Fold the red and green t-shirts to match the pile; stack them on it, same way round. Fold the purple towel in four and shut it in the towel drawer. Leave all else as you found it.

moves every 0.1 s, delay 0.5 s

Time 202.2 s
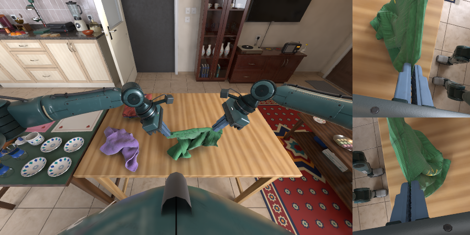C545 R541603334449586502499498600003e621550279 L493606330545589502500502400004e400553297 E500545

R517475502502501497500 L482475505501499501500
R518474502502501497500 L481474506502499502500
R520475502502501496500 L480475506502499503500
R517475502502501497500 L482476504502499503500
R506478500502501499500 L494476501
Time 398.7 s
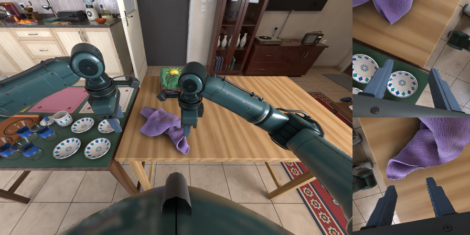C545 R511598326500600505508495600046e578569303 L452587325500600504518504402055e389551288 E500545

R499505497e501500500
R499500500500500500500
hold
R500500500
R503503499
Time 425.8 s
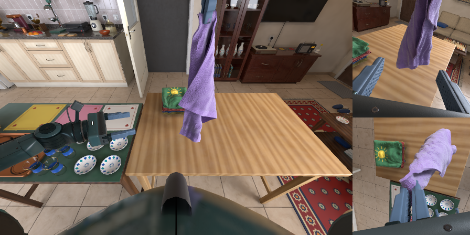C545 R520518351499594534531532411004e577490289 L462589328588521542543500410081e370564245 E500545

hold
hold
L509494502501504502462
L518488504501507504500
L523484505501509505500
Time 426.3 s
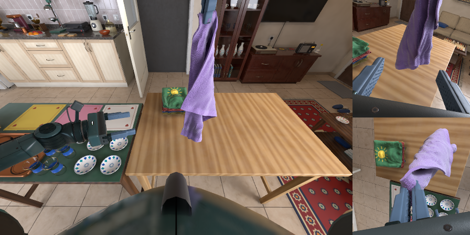C545 R520518351499594534531532411004e577490289 L462589328588521542543500410081e370564245 E500545

L523484505501509505500
L522484505502508505500
L521484504502508504500
L522484504501509504500e510499527
L522485504500508504500
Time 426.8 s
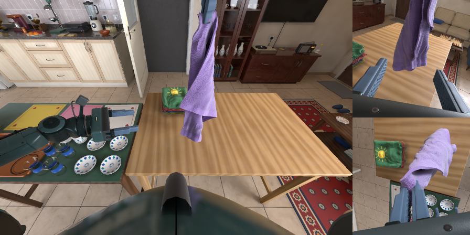C545 R520518351500594534531532411004e577490289 L468585330591524535535503407063e372565252 E500545

R500500500 L523487505495505504500
L524488505488502503500
L524489505485501503500
L523489505485501503500
L524489505485501503500
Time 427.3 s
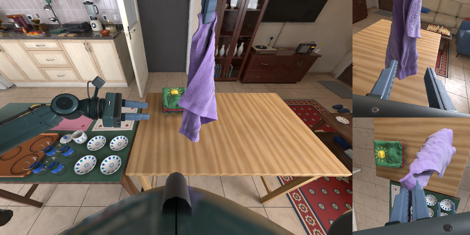C545 R520518351500594534531532411004e577490289 L480577332593531521520507402043e377566266 E500545

L525490505486501503500
L527500504491500502500
L528508502
L519508501
hold
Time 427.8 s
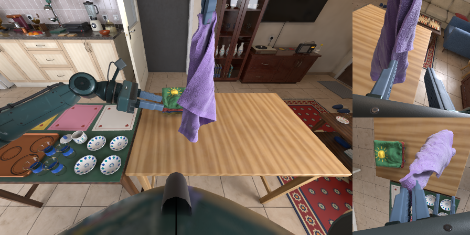C545 R520518351500594534531532411004e577490289 L492571335591540510517484403043e386563281 E500545

hold
hold
hold
hold
hold
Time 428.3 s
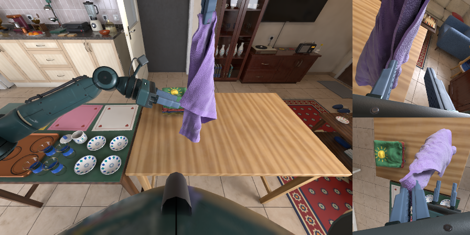C545 R520518351499594534531532411004e577490289 L503572336590542506517477404043e393563289 E500545

hold
hold
hold
L504503503
L507507506e507501506
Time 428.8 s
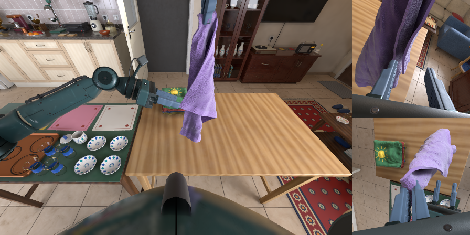C545 R520518351499594534531532411004e577490289 L503572336590542506517477404043e394564289 E500545

L510508506e508501507
L511506503e508502506
L512505501e508502506
L512506500e507502505
L511506501e508502505
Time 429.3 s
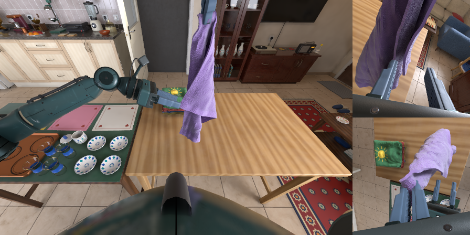C545 R520518351500594534531532411004e577490289 L504574337590542506517477404043e395564290 E500545

L511505501e508502505
hold
L502501500
hold
hold
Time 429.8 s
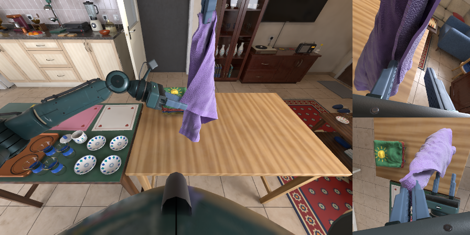C545 R520518351499594534531532411004e577490289 L510577338590542506517477404043e399565293 E500545

hold
hold
hold
hold
hold
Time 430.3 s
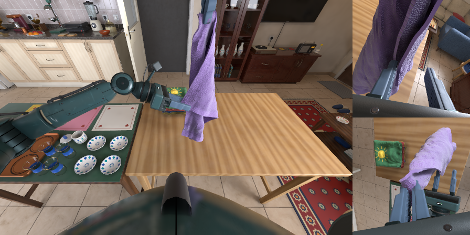C545 R520518351499594534531532411004e577490289 L512578338590542506518477404043e400565294 E500545

hold
hold
hold
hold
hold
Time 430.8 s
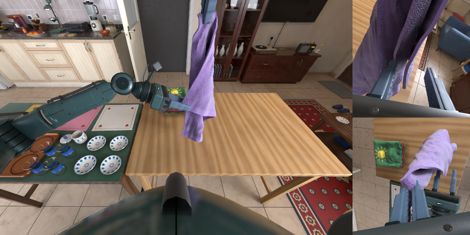C545 R520518351499594534531532411004e577490289 L512578338590542506517477404043e400565294 E500545

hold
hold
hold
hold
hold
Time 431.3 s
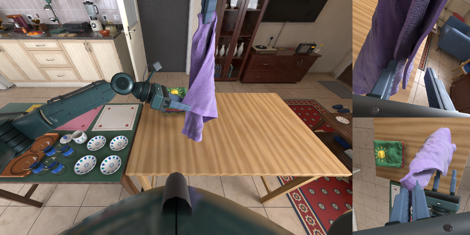C545 R520518351499594534531532411004e577490289 L512578338590542506517477404043e400565294 E500545

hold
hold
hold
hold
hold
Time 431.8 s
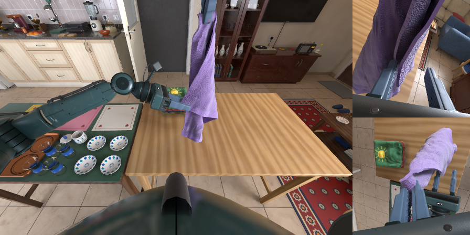C545 R520518351499594534531532411004e577490289 L512578338590542506517477404043e400565294 E500545

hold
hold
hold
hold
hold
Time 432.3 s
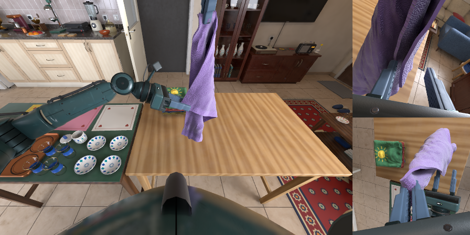C545 R520518351499594534531532411004e577490289 L512578338590542506517477404043e400565294 E500545

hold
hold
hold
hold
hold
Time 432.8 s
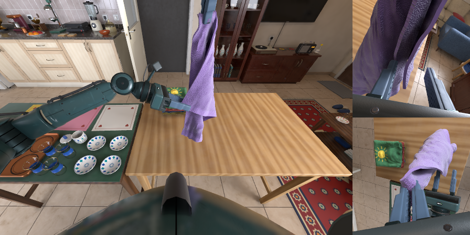C545 R520518351499594534531532411004e577490289 L512578338590542506517477404043e400565294 E500545

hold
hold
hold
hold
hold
